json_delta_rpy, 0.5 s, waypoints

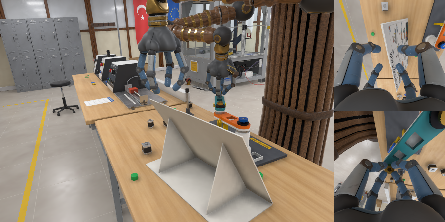R 346 -10 193, -13 -29 -95, 79 -61 8, 24, tips 0 -21 178, 22 0 179, 0 23 178, -22 0 178. L 715 286 327, 0 0 -100, -61 -79 0, 70, tips 0 45 179, 45 0 179, 0 -45 178, -45 0 179. Base. Camera 889 993 491, -24 -91 -33, -96 27 -6

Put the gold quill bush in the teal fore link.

{"right": {"position": {"x": -4.2, "y": -9.6, "z": -5.3}, "rotation": {"roll": 14.9, "pitch": -7.4, "yaw": -1.0}, "grip": 0.05, "thumb": {"thumb_x": 0.0, "thumb_y": 7.1, "thumb_z": -3.8}, "index": {"index_x": -10.9, "index_y": -0.3, "index_z": -5.9}, "middle": {"middle_x": 0.1, "middle_y": -10.6, "middle_z": -5.3}, "ring": {"ring_x": 10.9, "ring_y": -0.1, "ring_z": -5.9}}, "left": {"position": {"x": -0.3, "y": -0.6, "z": 0.5}, "thumb": {"thumb_x": 0.0, "thumb_y": -0.4, "thumb_z": -0.7}, "index": {"index_x": 0.1, "index_y": 0.0, "index_z": -0.1}, "middle": {"middle_x": 0.0, "middle_y": -0.1, "middle_z": -0.1}, "ring": {"ring_x": 0.1, "ring_y": 0.0, "ring_z": -0.1}}, "base": {"forward": 0.0, "left": 0.2, "turn_left": 0.0}}
